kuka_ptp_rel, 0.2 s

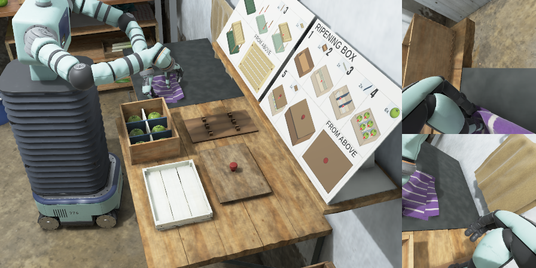R joints 70 70 -56 86 123 -68 -8, 573 -258 200, 0 0 -100, 59 81 1, 48, tips 13 8 104, 18 69 105, 4 69 105. L joints 71 16 -73 80 77 -62 -18, 474 -110 19, 41 11 -91, 22 95 22, 0, tips 12 -25 104, 17 -35 103, 4 -36 102. Torso joints 248. Base. Camera 622 -1765 1149, 3 78 -63, 100 -4 0

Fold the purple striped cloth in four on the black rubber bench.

R: PTP_REL {A1 0.03, A2 -0.05, A3 -0.02, A4 -0.04, A5 -0.03, A6 -0.02, A7 0.03}
R: GRIP(48.6)
L: PTP_REL {A1 0.19, A2 1.34, A3 1.62, A4 -1.56, A5 3.84, A6 0.52, A7 -3.13}
